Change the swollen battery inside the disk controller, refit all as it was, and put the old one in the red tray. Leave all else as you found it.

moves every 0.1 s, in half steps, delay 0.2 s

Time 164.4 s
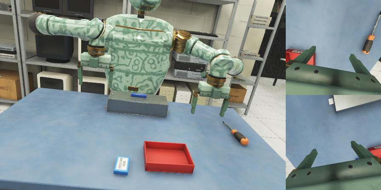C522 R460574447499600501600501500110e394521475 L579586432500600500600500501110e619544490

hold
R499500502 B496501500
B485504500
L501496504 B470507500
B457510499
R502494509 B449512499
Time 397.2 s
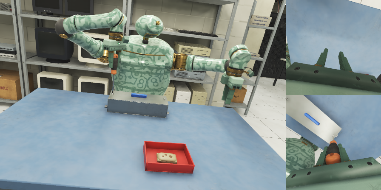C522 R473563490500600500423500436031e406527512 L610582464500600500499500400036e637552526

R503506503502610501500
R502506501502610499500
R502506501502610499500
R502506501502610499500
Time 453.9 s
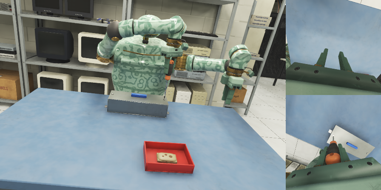C522 R541562489500600500439500421031e471520504 L610582464500600500499500400036e637552526

R499498502500398500500e501502498
R499498502500398500500
R498498499500398500500
R500500500500404500500
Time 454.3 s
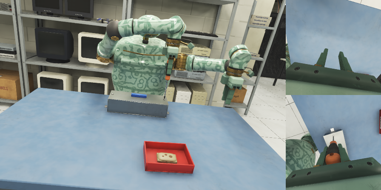C522 R541562489500600500513500401031e471520504 L610582464500600500499500400036e637552526

R499506502498440499500
R499512502500480500500
hold
hold
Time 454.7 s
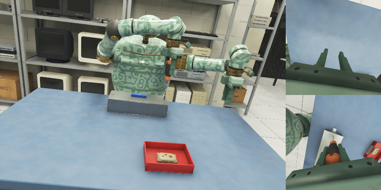C522 R541564489501600500556500417032e470520504 L610582464500600500499500400036e637552526

hold
R499504502500546500500
R499504502500592500500
R499504502502608501500
R499504502502612501500
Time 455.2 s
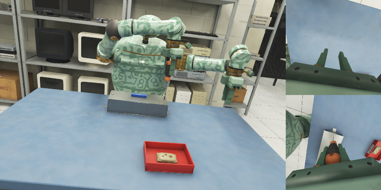C522 R541564489501600500534500406031e470520504 L610582464500600500499500400036e637552526

R499504502502612501500
R499504502502612501500e504512493
R499504502502612501500
R499504502502612501500
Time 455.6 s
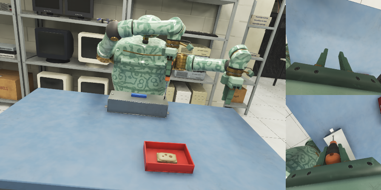C522 R541564489501600500454500411031e471522503 L610582464500600500499500400036e637552526

R499504502502610501500
R499504502502610501500
R501504502502612501500e504514493
R501504502502612501500
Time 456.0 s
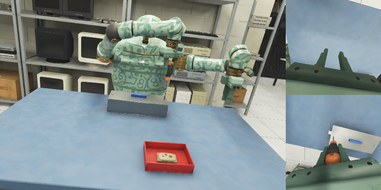C522 R541564489501600500401501485031e471523502 L610582464500600500499500400036e637552526

R499504502502612501500
R500504500502612501500
R500504500502610501500
R499504502502610501500
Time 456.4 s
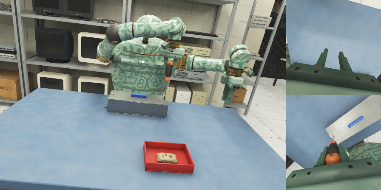C522 R541564489500600500423500563031e472525501 L610582464500600500499500400036e637552526

R498504501502612499500e503520489
R498504499502612499500
R498504499502612499500
R499504502502606501500
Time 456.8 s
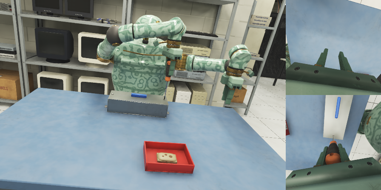C522 R541564489500600500484500599031e472528500 L610582464500600500499500400036e637552526

R499504502500566500500
R500504500500524500500
R500498500500490500500
hold
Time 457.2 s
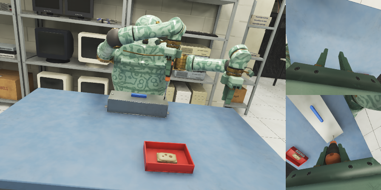C522 R541564489500600500541500591031e472529499 L610582464500600500499500400036e637552526

hold
hold
hold
R499482502
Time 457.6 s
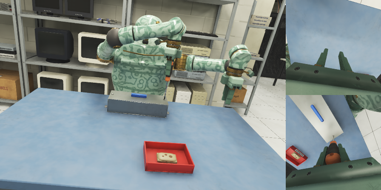C522 R541564489500600500536500593031e472529500 L610582464500600500499500400036e637552526

R499464502
R499458502
R499462502500492500500
R499478502500456500500
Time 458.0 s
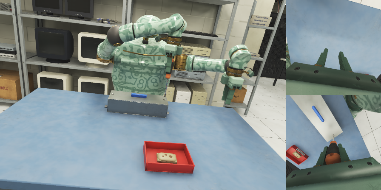C522 R541558489500600500536500593031e473525502 L610582464500600500499500400036e637552526

R500492500500416500500
R500498500498398499500
R499498502498396501500
R499498502498396501500
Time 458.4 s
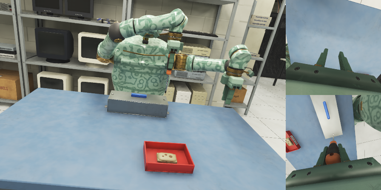C522 R541555489501600500484500599031e473521504 L610582464500600500499500400036e637552526

R499498502500396500500
R498500501500394500500
R499500502500394500500
R500498500498396499500
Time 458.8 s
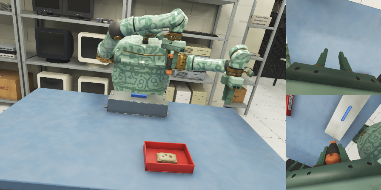C522 R541555489500600500412500548031e473519506 L610582464500600500499500400036e637552526

R500498500498396499500e502498501
R499498502498396501500
R499498502499396502500
R499498502500394500500
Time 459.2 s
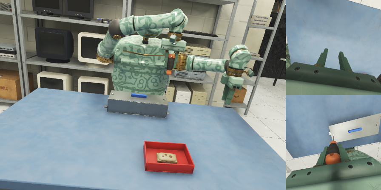C522 R541555489500600500404500471031e473518506 L610582464500600500499500400036e637552526

R498500501498400499500
R490500497495436494500
R485500493495470490500
R475504493493482483500
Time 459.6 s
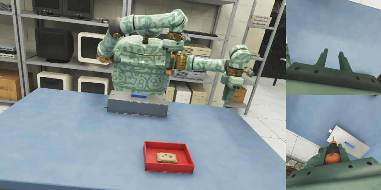C522 R540555489501600499436500424031e471517506 L610582464500600500499500400036e637552526

R467506490488482478500 L496496501500500500524
R464504487487480475500 L478490504500500506500
R464504489489480474500 L456480508500502513500
R464504489489480474500 L429470512501502519500
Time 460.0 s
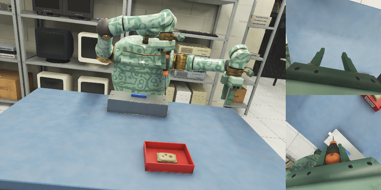C522 R533557486520597491450502414031e455521500 L606581464496600500499500400060e637551526

R464504489487480475500 L408462514501502525500
R464504489487480475500e423550485 L399458516502502530500
R464504489487478475500e424558490 L397456517502502530500
R462504488488478478500 L397456515502502530500
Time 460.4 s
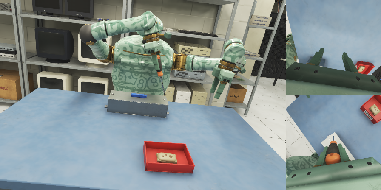C522 R525558483541590486464502407031e437531496 L587573467478597501497501400060e634549523

R463504491488480478500 L397454517502504530500
R463504491487480475500 L399454518502504530500
R463502491487478475500 L399454516501502532500
R463502491489478476500 L399456516501502532500
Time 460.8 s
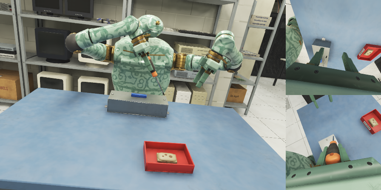C522 R518559481557581485478498402031e421544497 L567564470460591503495501400060e630546518

R466502490489478476500 L399456516501504532500
R465502492489480476500 L399454516501504532500
R464502493489480476500 L397454515502502530500
R470502495489484480500 L399468516502502528500
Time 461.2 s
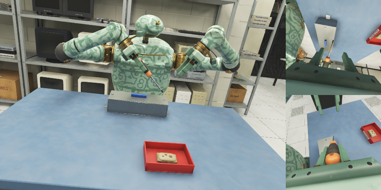C522 R509560479575565490495490401031e408557501 L542553474438578505492500400060e625547512

R480500496491490487500 L404484515501502523500
R492500498 L428504510500500515500
L455516505500500508500
R501498502 L480514502
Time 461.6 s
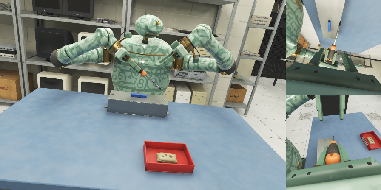C522 R505560478581558492501485401031e402564505 L525551476428570507491500400060e618549505

R501498502501500498500 L495506503
L499500502
hold
L498500501
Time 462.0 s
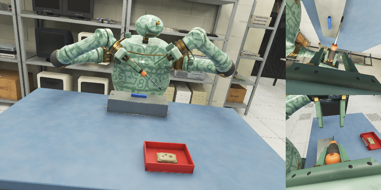C522 R506560478581558492501486401031e402564505 L522553477427568507491500400060e617551504

L483512501
L466526500
L456534499499502502500
L451538502
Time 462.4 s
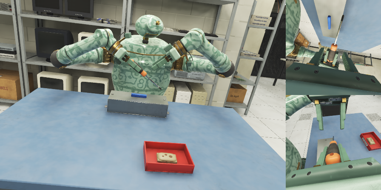C522 R505560478581558492501486401031e402564505 L517557476427568507491500400060e615552503

L459536504e481512486
R499498502 L469528505
L482514503
hold
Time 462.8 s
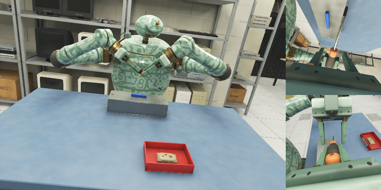C522 R505560478581558492501486401031e402564505 L509564477427568508490500401060e610555499

hold
L501498502500500500460
L501498502500500500460
L500498500500500500460
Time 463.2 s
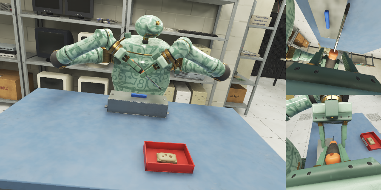C522 R505560478581558492501486401031e402564505 L508564477427568508490500401033e610556499

L500498500500500500490
L500498500500500500490
L501498502500500500490
hold
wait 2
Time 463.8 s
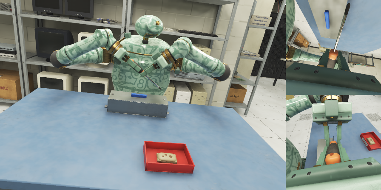C522 R506560478581558492501486401031e402564505 L508564477427568508490500401026e610556499

hold
hold
R499498502499500502528
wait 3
R491494502
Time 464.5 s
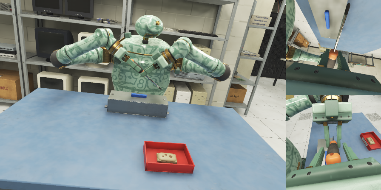C522 R505560478581558492501486401059e402564505 L509564477427568508490500401026e610556499

R476482503
R455468505
R435454508
R422448510 L507500498500496500500
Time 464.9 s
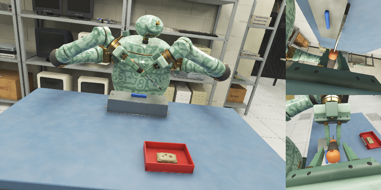C522 R498555478581558492501486401059e399562507 L509564477427568508490500401026e610556499

R416450510 L523504494503490497500
R411464513 L543506490506482493500
R406486515500500500500 L561510485507472492500
R403500517 L572512482509468492500
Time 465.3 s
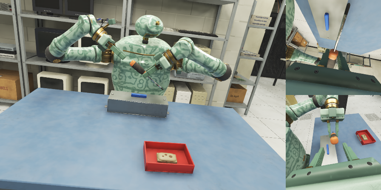C522 R482547480581558492501485401059e390559517 L514565475428569503498502400026e614555501

R402504519 L575512481509468490500
R401506516 L577512479509466490500
R403506517 L577514479509466490500
R416504515 L577514479509466490500
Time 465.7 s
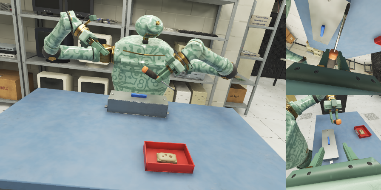C522 R460547484581558492500485401059e379560532 L530568471433574490523508403026e625554510

R438504511 L577512481509466490500
R462502507 L577512481509468490500
L577514481509468490500
R498502501 L577514479509466490500
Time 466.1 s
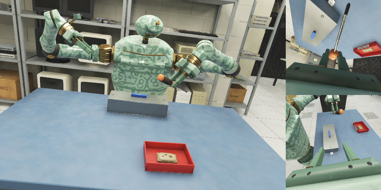C522 R446548486581558492500485401059e375560542 L549572465444580479551513415026e632553519

L579512480509466490500
L579512482509466490500
L576512483507466490500
L578512484509468490500
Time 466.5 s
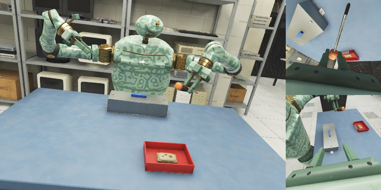C522 R446548486581558492501486401059e375560542 L567575461456585471572514432026e637553526

L579512482509468490500
L579512482509466490500e511494520
Re499496502 L578512484509466490500e507492517
L578512484509466490500
